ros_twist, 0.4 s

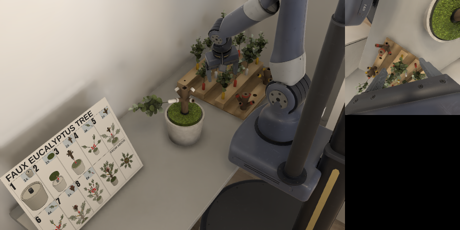R 341 -80 217, 3 -22 -97, 63 76 -16, 90. Base. Camera -217 965 1173, 43 -56 -71, -80 -60 -1

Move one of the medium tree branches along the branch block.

twist: {linear: {x: 0.022, y: -0.111, z: 0.034}, angular: {x: 0.18, y: -0.31, z: -0.43}}
gripper: {position: 0.090}
cmd_vel: {linear: {x: 0.000, y: 0.000}, angular: {z: 0.000}}
